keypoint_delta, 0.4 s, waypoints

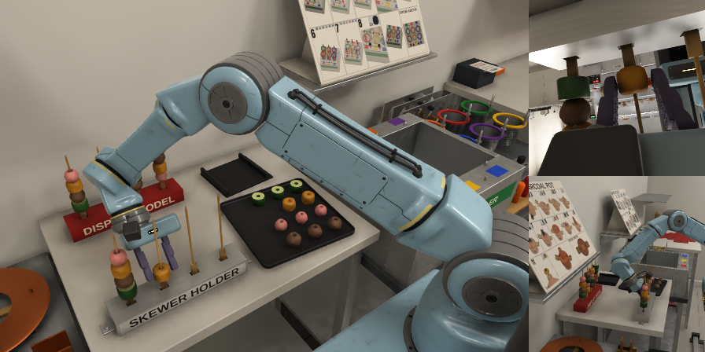R -201 590 539, 37 76 -53, 82 0 57, 35. Base. Camera 669, 0 57 82, 100 0 0

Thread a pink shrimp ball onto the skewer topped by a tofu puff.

R496500505496500497503500502
